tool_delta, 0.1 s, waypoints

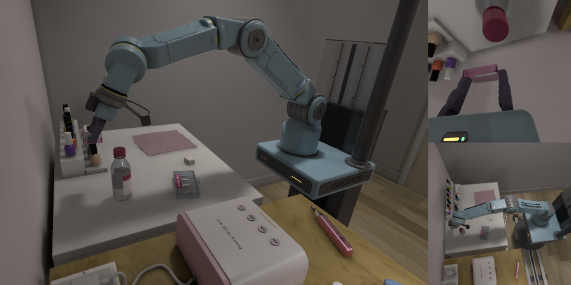R -263 246 569, -40 90 -19, 43 0 -90, 53. Base. Camera 1161, 3 39 92, 100 -7 0

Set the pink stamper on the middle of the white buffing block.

R500501500499500499496 B500439500
